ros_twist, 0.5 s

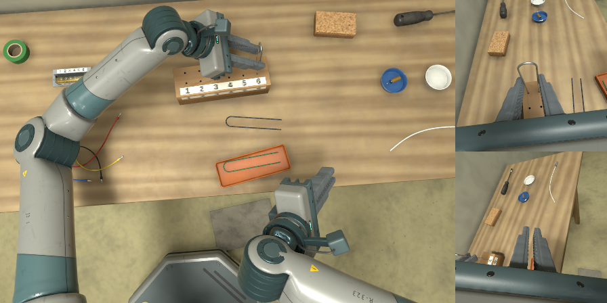R 608 111 260, 75 -5 -66, -49 -71 -51, 9. L 748 389 143, 53 -47 -70, -66 -75 0, 29. Camera 446 222 956, 11 9 -99, 65 -76 0

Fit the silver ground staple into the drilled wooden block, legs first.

right_twist: {linear: {x: 0.000, y: 0.000, z: 0.000}, angular: {x: 0.00, y: 0.00, z: 0.00}}
right_gripper: {position: 0.010}
left_twist: {linear: {x: -0.001, y: 0.000, z: -0.025}, angular: {x: 0.00, y: 0.00, z: 0.00}}
left_gripper: {position: 0.000}
